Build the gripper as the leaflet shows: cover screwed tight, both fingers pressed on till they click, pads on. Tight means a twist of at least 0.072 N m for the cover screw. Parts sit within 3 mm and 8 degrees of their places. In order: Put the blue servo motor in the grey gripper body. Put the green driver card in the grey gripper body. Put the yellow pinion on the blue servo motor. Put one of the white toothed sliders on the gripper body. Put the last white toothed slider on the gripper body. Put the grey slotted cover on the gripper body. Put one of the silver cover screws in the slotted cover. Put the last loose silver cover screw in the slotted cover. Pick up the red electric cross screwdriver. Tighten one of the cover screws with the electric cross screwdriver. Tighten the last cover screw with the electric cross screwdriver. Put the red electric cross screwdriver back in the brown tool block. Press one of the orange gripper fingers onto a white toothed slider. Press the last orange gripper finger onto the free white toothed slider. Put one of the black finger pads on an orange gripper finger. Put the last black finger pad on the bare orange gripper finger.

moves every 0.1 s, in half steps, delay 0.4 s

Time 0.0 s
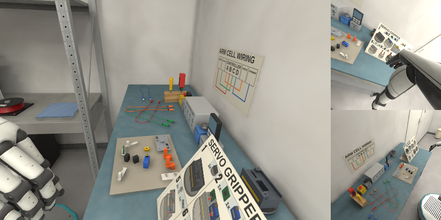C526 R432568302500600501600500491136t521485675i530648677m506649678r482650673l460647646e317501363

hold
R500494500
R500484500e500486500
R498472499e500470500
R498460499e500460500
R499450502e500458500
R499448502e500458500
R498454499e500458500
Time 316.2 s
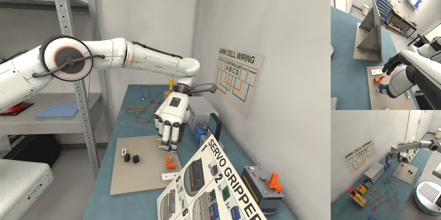C526 R513600380501600499451500413045t522533677i534599678m509600678r486557593l469555584e441517353

R490506492502536501500
R491504490503536499500
R491504490503536499500
R493504491502536501500
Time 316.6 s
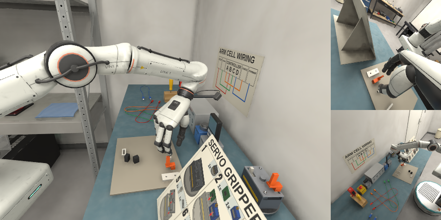C526 R511602378501600500428500430045t522533677i534599678m509600678r486557593l469555584e444520351

R494502493502536501500
R494502493503536499500
R494500493503528499500
R495498496502520501500
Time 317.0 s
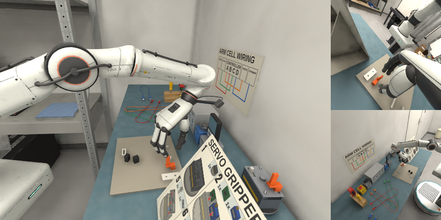C526 R510604377501600500412501453045t522533677i534599678m509600678r486557593l469555584e447520347

R497498497
R497498497501502498500
R499498497501500498500
hold
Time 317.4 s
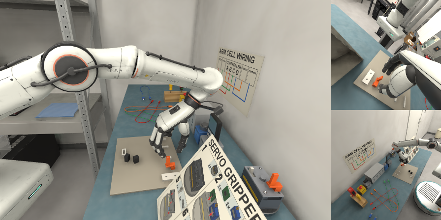C526 R509605376501600500402501479045t522533677i534599678m509600678r486557593l469555584e448519343

hold
R496498499
hold
hold
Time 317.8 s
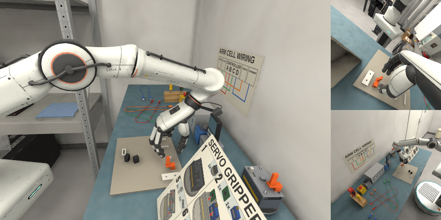C526 R509605376502600500402502482045t522533677i534599678m509600678r486557593l469555584e448518342

hold
hold
hold
hold
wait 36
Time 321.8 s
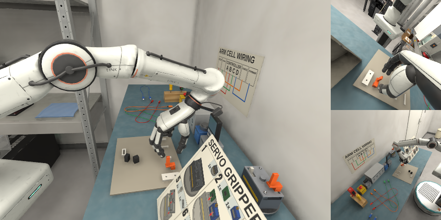C526 R509605376502600500402502482045t522533677i534599678m509600678r486557593l469555584e448518342

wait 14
R500518496
R500538494
R500554496
R499558497
R499550497
R499536497
R498516499
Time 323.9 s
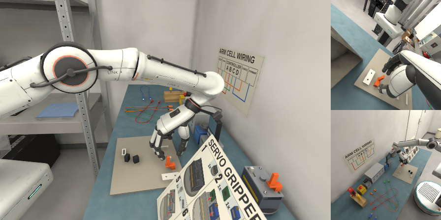C526 R509611375502600500402501482045t522533677i534599678m509600678r486557593l469555584e450522343

hold
hold
hold
hold
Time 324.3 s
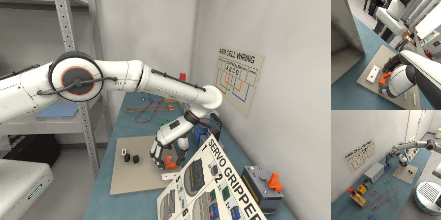C526 R509620375501600500402501482045t522533677i534599678m509600678r486557593l469555584e451525343

Rt500503500i500498500m500498500
Rt500506500i500495500m500495500
hold
Rt499505500i500495500m500495500
Rt499500500i500495500m500495500
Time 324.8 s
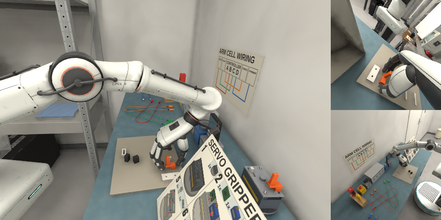C526 R509621375502600500402502482045t522533677i534599678m509600678r486557593l469555584e451525343

Rt500501500i500499500m500499500
Rt501510498i499497499m500497499r500500499l501500499
Rt502520495i499494498m499494497r500500496l501501496
Rt502526493i498489497m499490496
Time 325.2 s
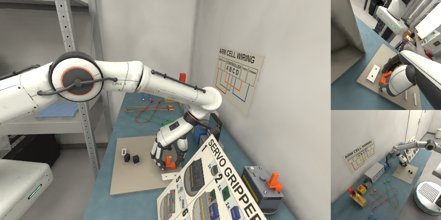C526 R509621375502600500402502482036t521537677i534594678m509595678r486557593l469555584e451525343

Rt502524493r500500496l501501496
Rt502524493i499488497m500488496r500500496l501501497
Rr500500496l501501497
Rr500501496l500501497
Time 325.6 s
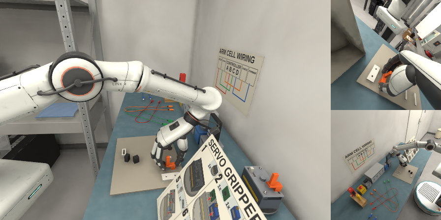C526 R509621375502600500402502482033t522539677i534593678m509594678r486557591l470556582e451525343

Rr500501496l500501497
hold
Rr500501496l500501497
hold
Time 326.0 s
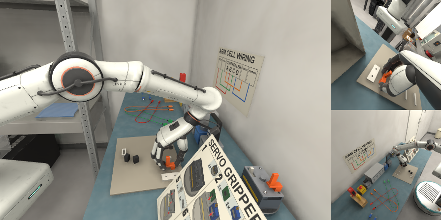C526 R509621375502600500402502482032t522539676i534592678m509593678r486557586l470557578e451525343

hold
Rr499502498l500501499
hold
hold
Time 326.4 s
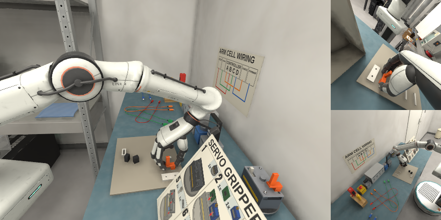C526 R509621375502600500402502482032t522539676i534592678m509593678r486558582l469558574e451525343

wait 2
R497492497
R497486497
R497478497
R496476499
R498472499
R498470499500498500500
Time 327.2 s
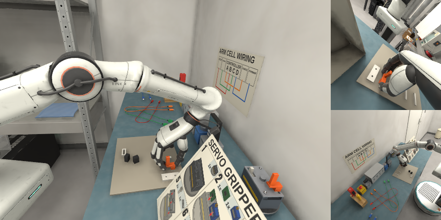C526 R509621375502600500402502482032t522539676i534592678m509593678r486560580l469560573e451525343

R497472503500492500500
R496476509500484500500
R497478512500476500500
R498478510500468500500
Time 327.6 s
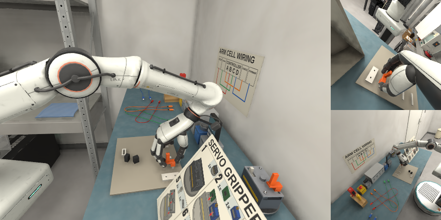C526 R509616375502600500402502482032t522539676i534593678m509593678r486560580l469560573e450522343

R501478509498464499500
R503476510497464501500
R503476508497464501500
R506478507498464499500
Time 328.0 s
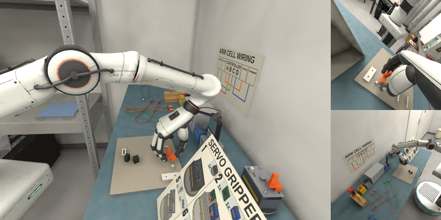C526 R509610377502600501405502470032t522539676i534593678m509593678r486560580l469560573e449521345

R506478507498466499500
R509478506498464499500
R512478503498464499500
R516478504498464499500
